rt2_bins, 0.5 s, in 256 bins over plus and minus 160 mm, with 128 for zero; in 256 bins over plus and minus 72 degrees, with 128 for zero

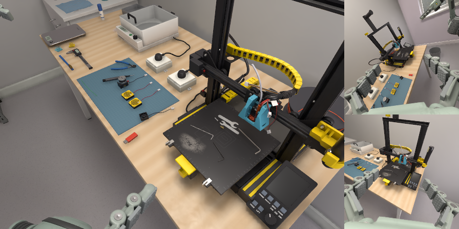R 239 -422 352, 92 -18 -35, -24 -96 -12, 116. L 478 94 385, 2 -97 -25, -97 4 -25, 116. Camera 167 -421 599, 64 22 -74, 29 -96 -4

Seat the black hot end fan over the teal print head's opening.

0 192 155 92 172 143 130 88 128 128 128 128 128 128 0
